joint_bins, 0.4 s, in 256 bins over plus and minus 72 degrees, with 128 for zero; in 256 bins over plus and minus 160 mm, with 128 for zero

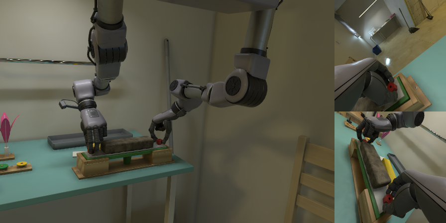R joints -9 -10 96 17 -55 -50, 413 -141 91, 9 0 -100, 78 62 7, 23, tips 15 27 125, 22 65 126, 5 65 125, -11 40 66, -27 38 59. L joints 36 -14 29 -1 -106 -168, 416 140 90, -7 -5 -100, 100 1 -7, 22, tips 15 -28 124, 22 -66 125, 5 -65 125, -11 -40 66, -27 -38 59. Torso joints 631. Base. Camera -504 426 431, 82 -53 -20, -53 -84 7

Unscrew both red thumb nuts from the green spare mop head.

135 136 124 149 110 102 7 130 149 119 127 117 124 128 118 124 128 128 126 128 128 127 122 133 145 147 125 152 9 130 108 119 128 138 125 128 138 123 128 128 126 128 128 127 128 128 128 128
